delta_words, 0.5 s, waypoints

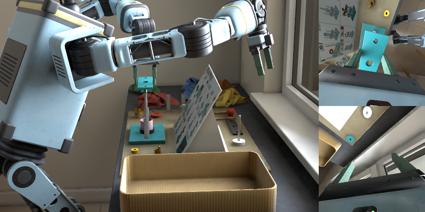R 361 342 1602, 23 97 -12, 46 1 89, 110. L -66 412 1740, 0 100 1, -100 0 -3, 57. Base. Camera 654, -1 28 96, 100 3 0

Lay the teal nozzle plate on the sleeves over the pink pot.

R right 0 L down 76 tipaway 0 close 8 B500500500
